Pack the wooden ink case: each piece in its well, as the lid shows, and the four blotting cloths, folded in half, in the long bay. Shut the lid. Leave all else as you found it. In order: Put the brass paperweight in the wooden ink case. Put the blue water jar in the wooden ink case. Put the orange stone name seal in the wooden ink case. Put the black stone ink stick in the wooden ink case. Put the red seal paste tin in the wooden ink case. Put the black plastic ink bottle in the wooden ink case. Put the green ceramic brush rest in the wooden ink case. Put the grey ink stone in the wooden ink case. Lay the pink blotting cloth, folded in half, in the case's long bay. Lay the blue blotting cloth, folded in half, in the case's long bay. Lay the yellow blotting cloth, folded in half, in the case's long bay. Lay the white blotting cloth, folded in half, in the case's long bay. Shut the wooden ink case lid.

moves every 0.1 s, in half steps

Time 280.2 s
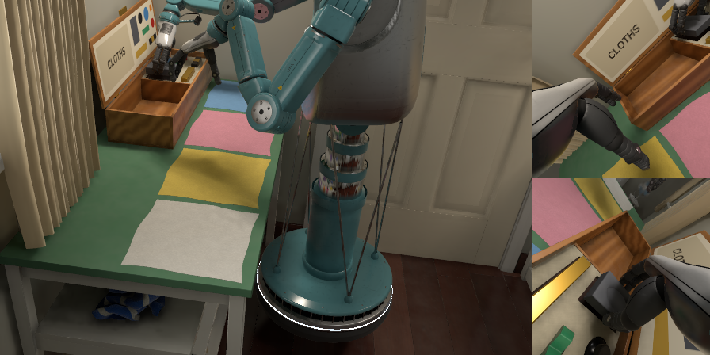C531 R426668682482598502488500401050t515514624i521578625m504579625e504617697 L462644602500600500599500485096t515512623i521394624m504394625e511643549

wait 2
R500500500500498500500
R500504500
R498506498
R498508498
R498508500
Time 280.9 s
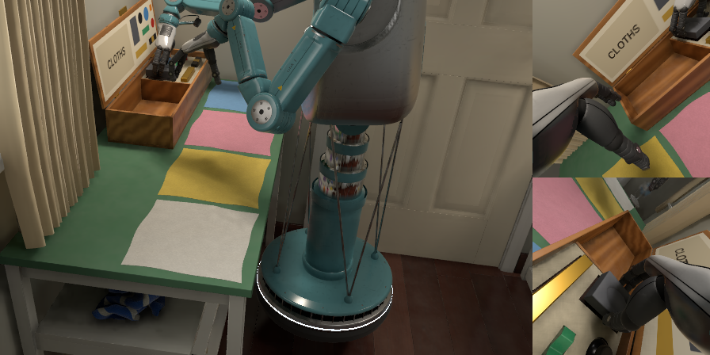C531 R426670681483598502489500401050t515514624i521578625m504579625e503616697 L462644602500600500599500485096t515512623i521394624m504394625e511643549

R500508500
R500508500
R500508500
R500506500
R500508500
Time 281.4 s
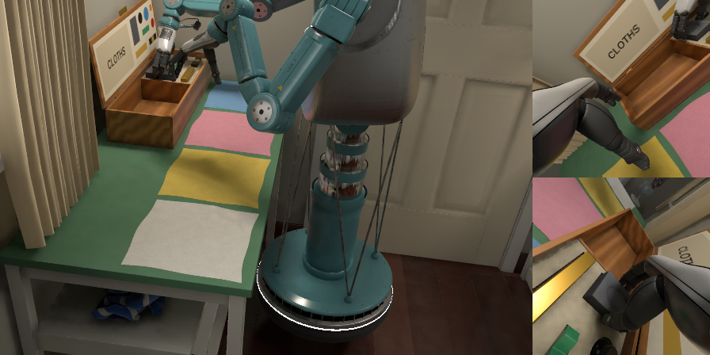C531 R426672682482598502489500401050t515514624i521578625m504579625e503615696 L462644602500600500599500485096t515512623i521394624m504394625e511643549

R500508500
R500498500t503533492i500481497
hold
hold
hold
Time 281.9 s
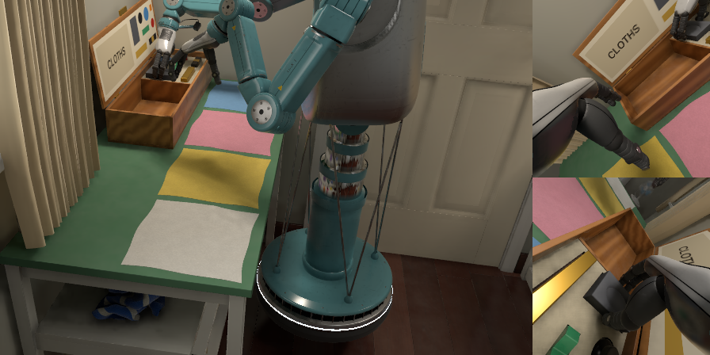C531 R426673682482598502489500401050t515514624i521578625m504579625e503615696 L462644602500600500599500485096t515512623i521394624m504394625e511643549

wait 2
R500500500t502529494i500482497m500489497
Rt501514498i500492499m500495499
Rt500499500i500501500m500501500
hold
Rt500499500i500502500m500502500
R500500498t500499500i500503500m500502500
Rt500497500i500504500m500504500
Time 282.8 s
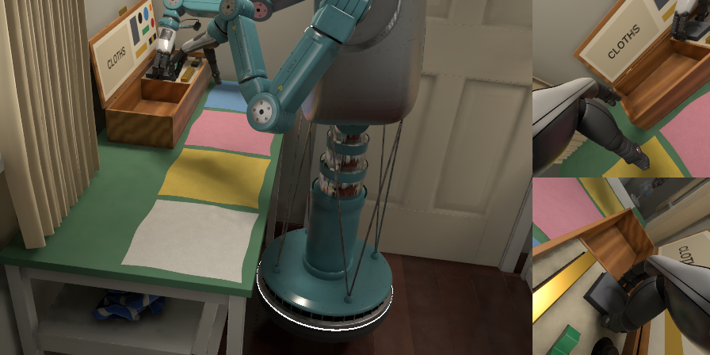C531 R426673682482598502489500401055t516510624i521580625m504581626e503615696 L462644602500600500599500485096t515512623i521394624m504394625e511643549

Rt500495500i500508500m500506500
Ri500509500m500504500
Rt500499500i500510500
Ri500510500
Ri500511499
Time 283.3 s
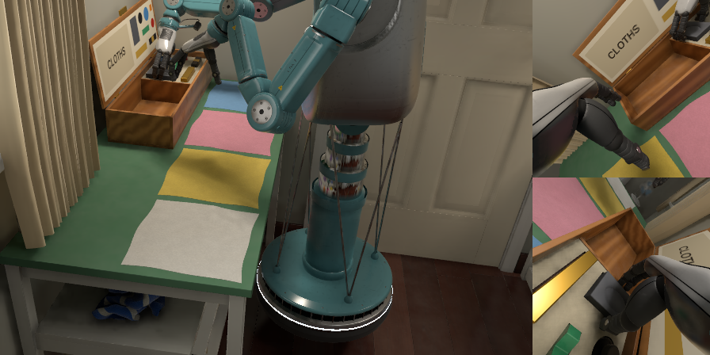C531 R426673682482598502489500401062t516507624i521583626m504585625e503615696 L462644602500600500599500485096t515512623i521394624m504394625e511643549

Ri500511499
Ri500512499
Rt500501500i500512499
R499496496i500513499
R501490494
R503478494i500513499
R504470499i500496500
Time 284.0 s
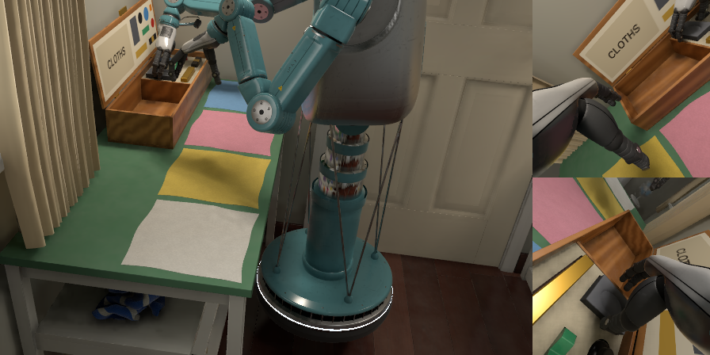C531 R427669681482598502489500401068t516507624i521596624m504585625e503617697 L462644601500600500599500486096t515512623i521394624m504394625e511643548

R508460499i500491501
R514456498i500491501
R517458497
R515466494i500498500
R513476496
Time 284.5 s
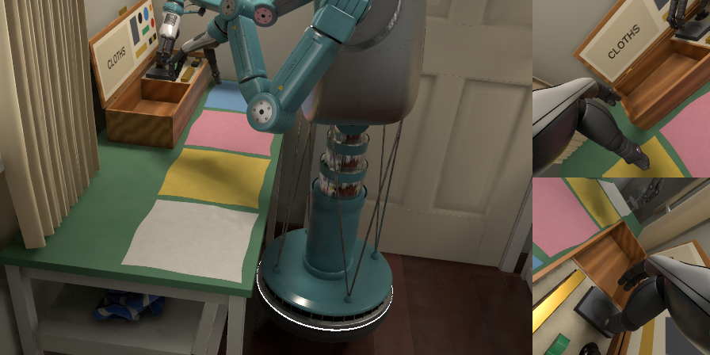C531 R430659680482598502489500401063t515508624i521586625m504585625e507620699 L462644602500600500599500485096t515512623i521394624m504394625e511643549

R509484497
R505492497
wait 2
R500500500
hold
R502500500t500503500i500496500m501496500 Lt500497501i500503501m500504500
R506500499500504500500t500504500i500495500m501495500 L502504500t500491501i500509501m500509500
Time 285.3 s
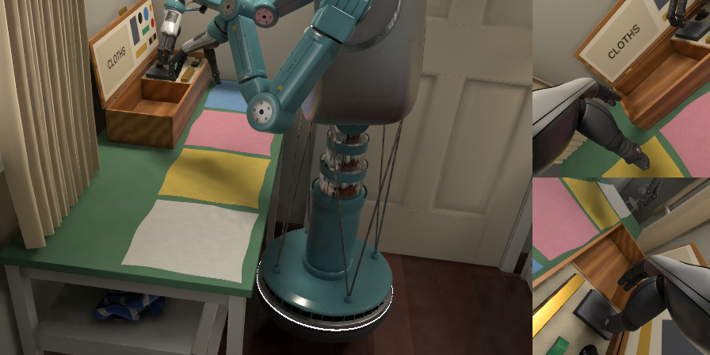C531 R431658680482598502489500401062t516508624i521585625m504585626e508621700 L462644602500600500599500485096t515512623i521395624m504394625e511643549

R515498496500510498500t500505500i500495500m500495500 L506510501t500489501i500511501m500512500
R523498494498518498500t500504500i500496500m500497500 L512514502t500489500i500512500m500512500
R532498491498522498500t500504500i500497500 L514518502t500489500i500511500m500512500
R538498488498526498500t499500500i500499500 L518524503t500488500i500511500m500512500
R545498487499530496500t500502500i500498500m500498500 L518526503t500487500i500511500m500512500
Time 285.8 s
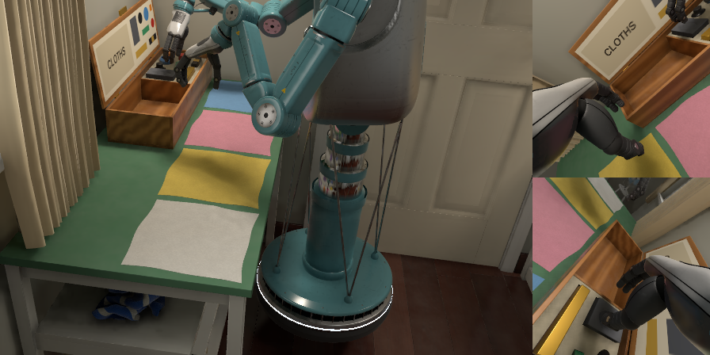C531 R438657678484599504473500404051t516514625i521579625m504580626e516630700 L465648602500600500599500485067t515495624i521413626m504413625e515645547

R547498487499532496500t500501500i501500500m500499500 L520526501t500493500i500503500m500501500
R547498487496532497500t500501500 L520528501t500501500m500501500
R545498487496532497500i500501500 L520528503t500498500i500502500m500502500
R545498487499530496500 L518528503t500491499i500508499m500505499
R545498485499530496500 L518526503t499500500i500501500m500501500
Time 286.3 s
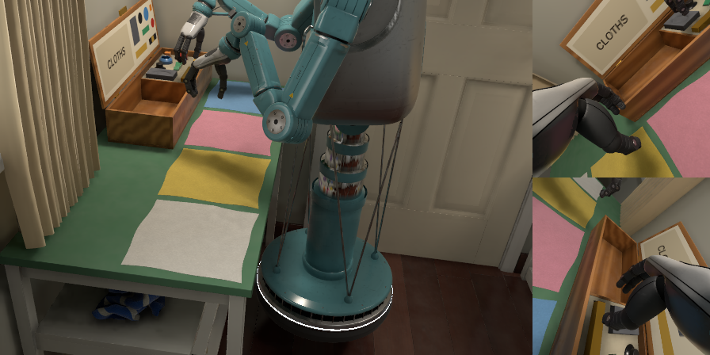C531 R449657675488599506448499414050t515514625i521579625m504579626e529640699 L469655603500600500599500486055t515488624i521418626m504418625e522647544

R545498485499532496500 L518528503t500498500i500501500m500501500
R547496487499532496500 L518528503t500502500
R546498489499530496500e543520495 L518530503
R545502487496530497500e544516501 L516528502m500501500
R543508482496530497500e546518493 L514528502
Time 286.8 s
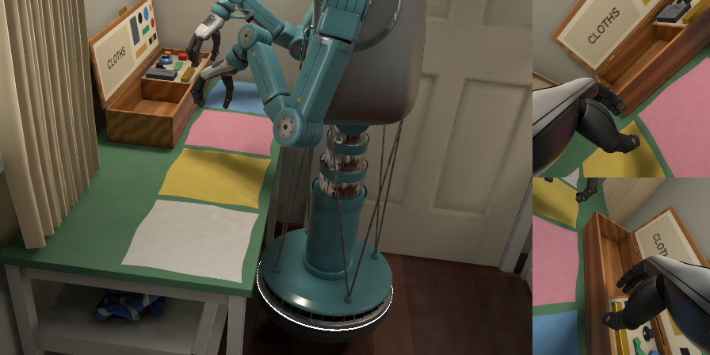C531 R462656671493600507424499435050t515514625i521579625m504579626e541646697 L474663603500600500599500486050t515485624i521421625m504420625e528648542

R541514482498532498500e547518485 L516530502
R542520480498532498500e548514489 L514530502
R540524480496530497500e552512494 L514530504
R540526480496530497500e553512484 L512530504
R538528480496530499500e554514476 L512530504
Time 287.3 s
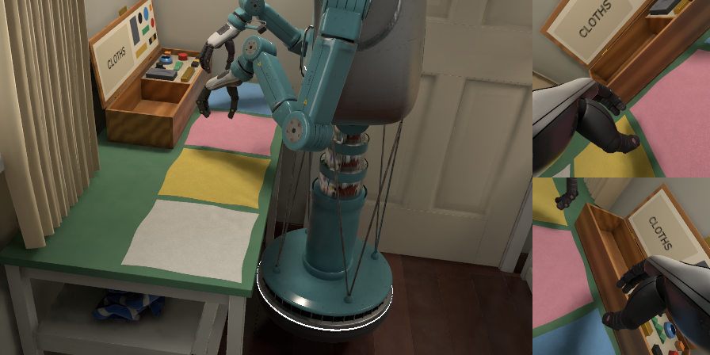C531 R473661666497600505409500459050t515514625i521579625m504579626e554650694 L478671604500600500599500486050t515485624i521421625m504421625e533649540

R538530478496532499500e553510482 L512532502
R540530478496532497500e550506492 L512532504
R540528478496530499500e547500497 L512530504
R538528478496530499500e548500491 L512530504
R536532479496530499500e547500481 L510532504
